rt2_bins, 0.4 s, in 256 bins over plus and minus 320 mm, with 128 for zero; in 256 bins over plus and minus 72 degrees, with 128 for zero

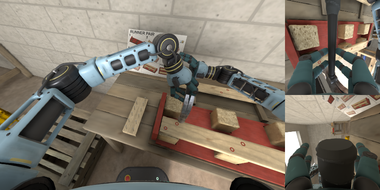R 595 -195 182, 36 93 -6, -6 -4 -100, 112, tips 19 -66 131, 19 66 131, -19 66 132, -19 -65 132. L 398 -185 186, -21 -53 -82, -29 -77 57, 13, tips 19 13 130, 19 -16 131, -19 -17 131, -19 13 131. Base. Head 0 50. Camera 132 -2 514, 63 0 -77, 0 -100 0

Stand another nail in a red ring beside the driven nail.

0 125 129 128 131 124 129 0 128 128 128 128 128 128 128 128 128 128 128 128 128 128 128 128 128 128 255 128 128 128 128 128 128 128 128 128 128 128 128 128 128 128 128 128
